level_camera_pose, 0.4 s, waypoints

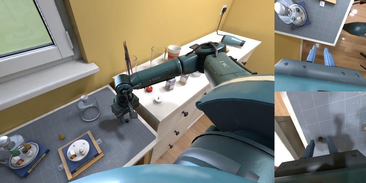R -48 502 342, 0 100 1, -78 1 -63, 40. L -396 333 12, 0 100 0, 64 0 -77, 26. Base. Camera 530, 0 69 72, 100 0 0
R488625335500600501422501437040 L401583253500600500564500423026 B500500500

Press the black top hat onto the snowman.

R488628335500600501422500437040
